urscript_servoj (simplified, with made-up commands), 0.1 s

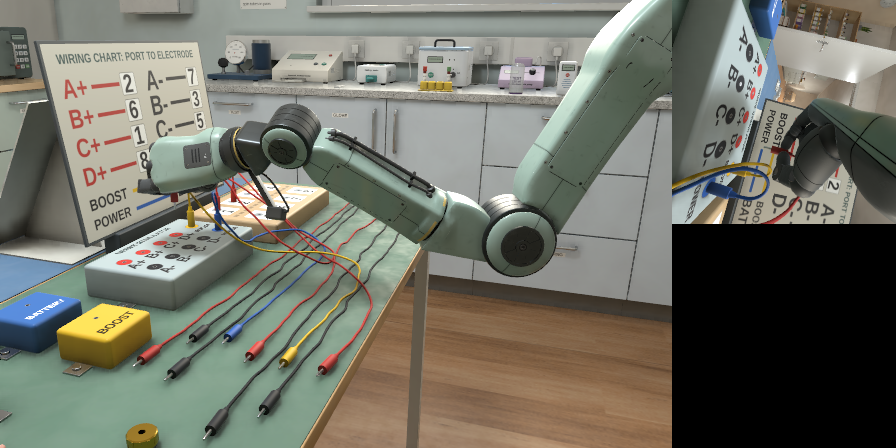R joints -18 21 99 -28 -52 -46, 785 103 850, 66 -62 -42, 71 70 8, 0, tips 22 42 129, 25 65 131, 8 55 76, -14 52 68. Torso joints 463. Base. Camera 235 881 1084, 31 -90 -30, -94 -33 1
servoj([-0.3137, 0.3661, 1.7312, -0.4821, -0.9035, -0.8028])
rq_move(255)
set_thumb([0.022, 0.042, 0.129])
set_index([0.025, 0.065, 0.131])
set_middle([0.008, 0.055, 0.076])
set_ring([-0.014, 0.052, 0.068])
set_torso([0.463])
set_base([0.000, 0.000, 0.0000])

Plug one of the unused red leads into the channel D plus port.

servoj([-0.2990, 0.3365, 1.6709, -0.5014, -0.8010, -0.7792])
set_thumb([0.023, 0.052, 0.124])
set_index([0.027, 0.055, 0.125])
set_middle([0.008, 0.054, 0.076])
set_base([0.000, 0.000, -0.0004])
